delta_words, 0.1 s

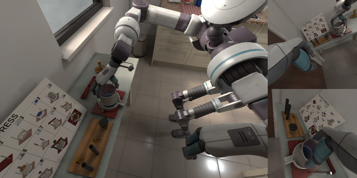R -146 581 467, -1 100 2, -84 0 -54, 104, tips 21 -4 153, 30 120 154, 6 121 155. L 203 384 94, 0 100 0, 100 0 -2, 28, tips 21 -34 153, 30 -82 155, 6 -82 154. Base. Camera 715, 2 77 64, 100 -2 0

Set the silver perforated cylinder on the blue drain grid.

R down 5 tipaway 0 close 15t500521501i499486502m500493501 L right 1 close 1t500499500i500500500m500501500 B500500500
